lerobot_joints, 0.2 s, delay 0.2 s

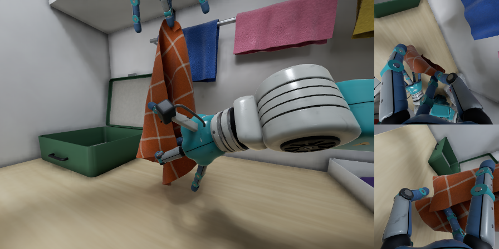R joints 68 33 -71 121 -163 49 -42, 432 86 968, 52 76 -38, 85 -46 24, 43, tips 0 -28 124, 93 0 111, 0 29 123, -96 0 108. L joints 127 55 -78 98 -78 82 74, 476 93 1240, 54 -15 -83, 84 6 54, 0, tips 0 4 123, 76 0 121, 0 -3 127, -75 0 122. Torso joints 403. Base. Head 8 8. Camera 169 13 1055, 98 14 -14, 14 -99 0
{"right_j1.pos": 68.0, "right_j2.pos": 33.1, "right_j3.pos": -71.2, "right_j4.pos": 120.7, "right_j5.pos": -163.3, "right_j6.pos": 49.3, "right_j7.pos": -42.3, "right_grip.pos": 34, "right_thumb_x.pos": 0.0, "right_thumb_y.pos": -28.2, "right_thumb_z.pos": 123.6, "right_index_x.pos": 93.3, "right_index_y.pos": 0.0, "right_index_z.pos": 111.1, "right_middle_x.pos": 0.0, "right_middle_y.pos": 28.6, "right_middle_z.pos": 123.5, "right_ring_x.pos": -96.4, "right_ring_y.pos": 0.0, "right_ring_z.pos": 108.3, "left_j1.pos": 127.0, "left_j2.pos": 55.5, "left_j3.pos": -78.1, "left_j4.pos": 98.2, "left_j5.pos": -78.4, "left_j6.pos": 81.6, "left_j7.pos": 74.1, "left_grip.pos": 0, "left_thumb_x.pos": 0.0, "left_thumb_y.pos": 3.7, "left_thumb_z.pos": 123.4, "left_index_x.pos": 75.6, "left_index_y.pos": 0.0, "left_index_z.pos": 121.4, "left_middle_x.pos": 0.0, "left_middle_y.pos": -3.3, "left_middle_z.pos": 126.7, "left_ring_x.pos": -75.2, "left_ring_y.pos": 0.0, "left_ring_z.pos": 122.0, "t1.pos": 403.0, "forward.pos": 0.0, "left.pos": 0.0, "turn_left.pos": 0.0, "pan.pos": 8.1, "tilt.pos": 8.0}

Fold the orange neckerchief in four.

{"right_j1.pos": 67.9, "right_j2.pos": 33.2, "right_j3.pos": -71.2, "right_j4.pos": 120.6, "right_j5.pos": -163.3, "right_j6.pos": 49.1, "right_j7.pos": -42.3, "right_grip.pos": 34, "right_thumb_x.pos": 0.0, "right_thumb_y.pos": -28.3, "right_thumb_z.pos": 123.6, "right_index_x.pos": 96.1, "right_index_y.pos": 0.0, "right_index_z.pos": 108.4, "right_middle_x.pos": 0.0, "right_middle_y.pos": 28.0, "right_middle_z.pos": 123.4, "right_ring_x.pos": -96.7, "right_ring_y.pos": 0.0, "right_ring_z.pos": 108.2, "left_j1.pos": 127.0, "left_j2.pos": 55.5, "left_j3.pos": -78.1, "left_j4.pos": 98.2, "left_j5.pos": -78.4, "left_j6.pos": 81.6, "left_j7.pos": 74.1, "left_grip.pos": 0, "left_thumb_x.pos": 0.0, "left_thumb_y.pos": -25.4, "left_thumb_z.pos": 98.5, "left_index_x.pos": 75.3, "left_index_y.pos": 0.0, "left_index_z.pos": 121.6, "left_middle_x.pos": 0.0, "left_middle_y.pos": 43.2, "left_middle_z.pos": 83.2, "left_ring_x.pos": -75.2, "left_ring_y.pos": 0.0, "left_ring_z.pos": 122.0, "t1.pos": 403.0, "forward.pos": 0.0, "left.pos": 0.0, "turn_left.pos": 0.0, "pan.pos": 8.1, "tilt.pos": 8.1}
